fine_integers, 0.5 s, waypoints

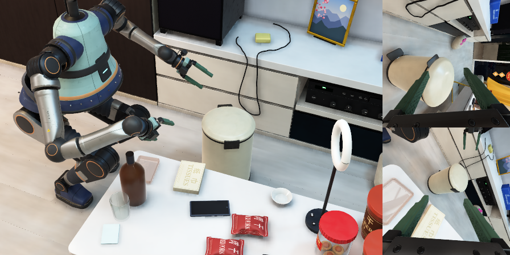R 450 -117 612, 10 74 -67, 58 50 64, 80. L 408 409 484, 83 14 -54, 53 9 84, 78. Camera 1120 -1350 1857, -31 69 -66, 92 40 -1
44955,-11701,61219,-8967,-25796,-11896,7993,40803,40901,48450,14920,17656,9649,7847

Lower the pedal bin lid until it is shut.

44950,-11707,61212,-8971,-25800,-11889,7993,40010,40680,51176,14883,17591,9725,8000
